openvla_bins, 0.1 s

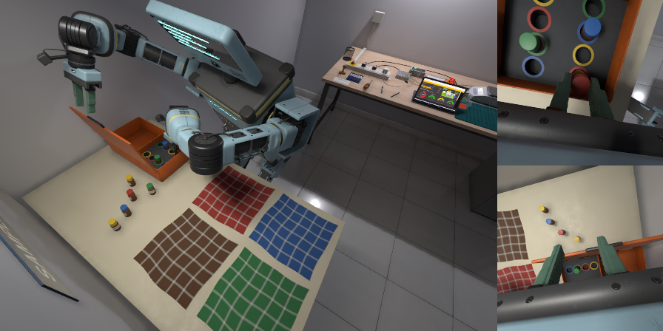R -525 -193 728, -26 84 48, -84 -44 32, 50. L -328 -87 1030, -31 50 81, 55 -60 58, 26. Base. Camera 831, 6 -67 -74

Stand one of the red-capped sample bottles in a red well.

128 128 128 128 128 128 115 128 129 129 128 128 128 51 128 128 128
